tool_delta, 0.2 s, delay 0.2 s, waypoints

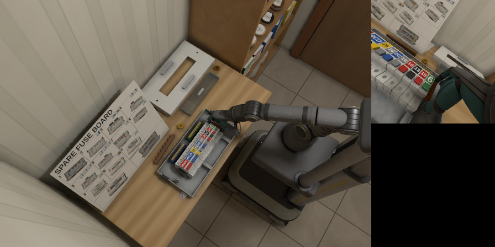R 155 1238 477, -10 97 -22, -81 4 58, 29, tips 13 10 104, 13 66 105, 6 37 53. Base. Camera 1290, 2 93 37, 100 -3 0

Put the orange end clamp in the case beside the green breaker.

R497501520500500500485t502518497i502483497m500500501 B500499500
